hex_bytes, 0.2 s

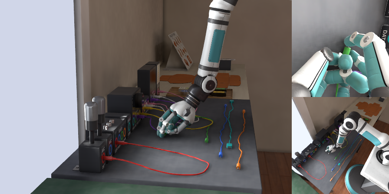R 75 514 1656, -60 79 -15, -47 -19 86, 24, tips 0 16 123, 24 -8 146, 12 21 150, 16 -12 101, 23 8 78. Base. Camera 519, 0 21 98, 100 0 0

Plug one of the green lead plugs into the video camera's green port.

8388207A58117FF7E9CCA8008017EB7EF7FF7F57F47E87F3800800800800800800800800800
